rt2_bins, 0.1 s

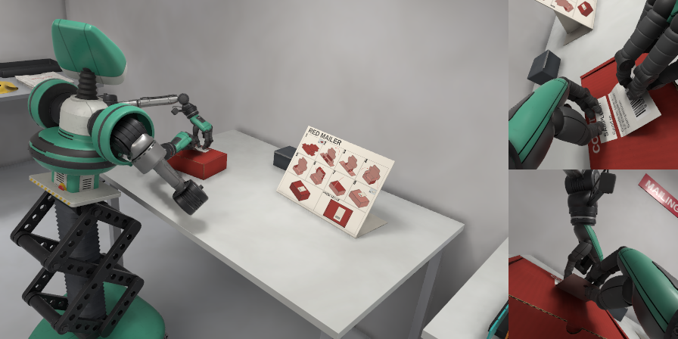R 519 -18 116, 81 6 -58, 58 3 82, 0, tips 15 41 124, 24 52 125, 6 53 125, -10 43 56, -22 41 51. L 602 -2 90, 0 -1 -100, -27 96 0, 12, tips 15 -34 124, 23 -60 125, 6 -60 125, -10 -40 66, -22 -39 60. Base. Camera -749 -1347 858, 72 55 -42, 63 -77 6

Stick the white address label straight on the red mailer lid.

0 129 128 128 128 128 128 255 128 128 128 128 128 128 128 128 128 128 128 128 128 128 128 128 128 128 128 128 128 223 128 128 128 128 128 128 128 128 128 128 128 128 128 128 128 128 128 128
